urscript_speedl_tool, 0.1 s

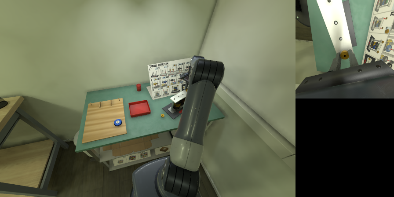R 301 555 627, 0 100 -1, -60 0 80, 25. Base. Head -16 46. Camera 1543, 0 72 69, 100 0 0

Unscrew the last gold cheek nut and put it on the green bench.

speedl(in_tool([0.000, 0.000, 0.000, 0.01, 0.01, -0.94]), a=5)
rq_move(217)
set_base([0.000, 0.000, 0.00])
set_head([0.00, 0.00])
